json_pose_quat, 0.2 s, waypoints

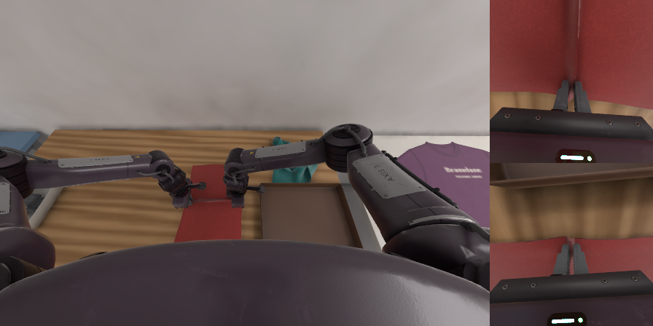R 370 28 16, 0 0 -100, -100 -1 0, 7. L 369 245 16, 0 0 -100, -100 -1 0, 9. Base. Head 0 57. Camera 123 1 715, 54 0 -84, 0 -100 0
{"right": {"position": [0.370, 0.028, 0.016], "rotation": [0.001, 0.710, -0.704, 0.000], "gripper": 0.007}, "left": {"position": [0.369, 0.245, 0.016], "rotation": [0.001, -0.709, 0.705, -0.003], "gripper": 0.009}, "base": [0.000, 0.000, 0.000], "head": [0.002, 1.000]}

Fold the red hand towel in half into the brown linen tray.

{"right": {"position": [0.371, 0.027, 0.013], "rotation": [0.002, 0.710, -0.704, 0.000], "gripper": 0.006}, "left": {"position": [0.368, 0.245, 0.013], "rotation": [-0.002, -0.709, 0.705, 0.000], "gripper": 0.004}}
